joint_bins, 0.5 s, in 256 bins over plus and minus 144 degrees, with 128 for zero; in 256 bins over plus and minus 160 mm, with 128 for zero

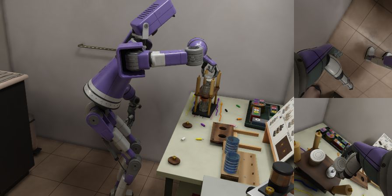R joints 125 8 -89 91 60 -98 97, 551 55 1027, 0 0 -100, 95 -30 0, 51, tips 15 13 124, 24 80 125, 6 79 125, -10 42 56. L joints -5 24 13 64 43 -59 20, 17 366 485, -53 -60 -59, -30 -52 80, 96, tips 15 12 123, 21 -106 124, 4 -106 125, -13 -107 122. Torso joints 406. Base. Camera 71 -1608 1512, 5 93 -37, 100 -3 5

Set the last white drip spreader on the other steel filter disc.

126 128 127 129 126 129 129 97 128 128 128 128 128 128 128 128 128 128 128 128 128 128 128 128 128 128 128 255 128 128 128 128 128 128 128 128 128 128 128 128 128 128 128 128
